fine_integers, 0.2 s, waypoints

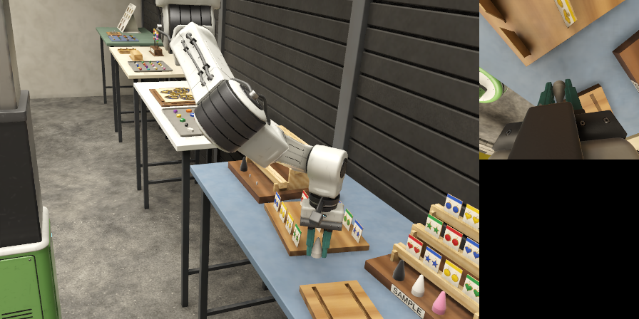R 587 -246 58, 0 0 -100, 86 -51 0, 25. Base. Camera 50 -1043 671, 35 86 -38, 93 -36 5
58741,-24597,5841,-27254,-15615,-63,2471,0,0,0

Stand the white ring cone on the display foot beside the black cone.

58967,-21098,9212,-27241,-15607,-38,136,5,1,0
